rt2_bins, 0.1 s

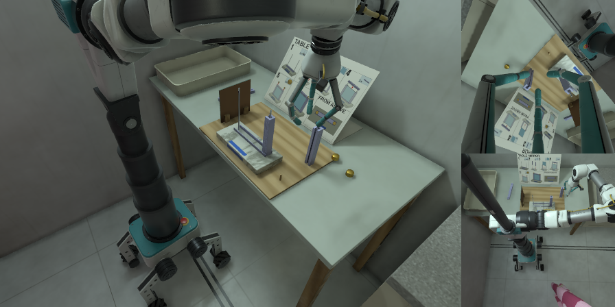R 371 -435 1109, 13 8 -99, -18 98 5, 44, tips 0 -28 200, 25 14 199, -24 14 200. Base. Camera -144 -768 1530, 43 58 -69, 79 -61 -2

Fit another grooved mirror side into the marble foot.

0 129 126 123 129 127 139 191 128 128 128 128 128 128 128 128 128 128 128 128
